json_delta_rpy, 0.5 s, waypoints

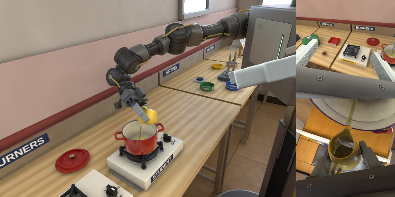R 556 101 1075, -56 62 -55, -40 -78 -48, 55. L 413 446 1357, 93 -20 -31, -30 -89 -34, 110. Camera 536 711 1464, 3 -89 -45, -100 -1 -6

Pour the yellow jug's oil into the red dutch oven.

{"right": {"position": {"x": 12.0, "y": 0.2, "z": 18.0}, "rotation": {"roll": 4.6, "pitch": 12.7, "yaw": -5.2}, "grip": 0.41}, "left": {"position": {"x": -0.5, "y": 0.3, "z": 0.0}, "rotation": {"roll": 0.0, "pitch": 0.0, "yaw": -0.1}}}
